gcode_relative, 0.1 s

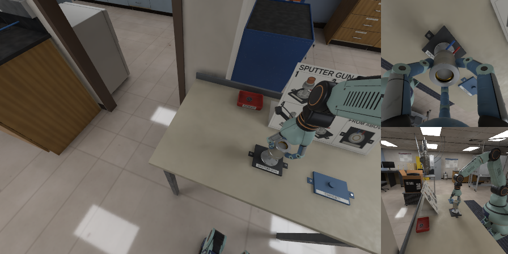R 434 108 123, 0 0 -100, 47 -88 0, 48, tips 0 -32 146, 28 17 146, -28 17 146. Base. Camera 34 249 638, 47 30 -83, 54 -84 0

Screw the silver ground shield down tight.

G91 G1 X-0.7 Y-0.6 Z-0.1 A-0.1 B0.0 C-12.6 S33.9
